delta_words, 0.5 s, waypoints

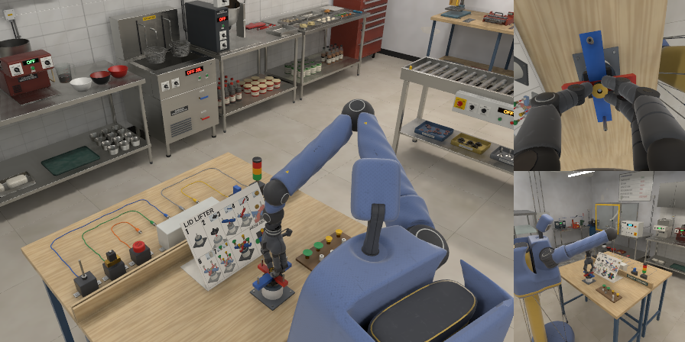R 55 1237 1258, 1 100 -2, 52 -2 -85, 16, tips 0 -22 175, 15 12 177, -15 19 177. Base. Camera 1372, 0 53 85, 100 1 0

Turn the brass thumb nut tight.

R left 1 up 1 near 2 cw 52 tipleft 1 close 15t500524489i500484493m500482493 B500500500
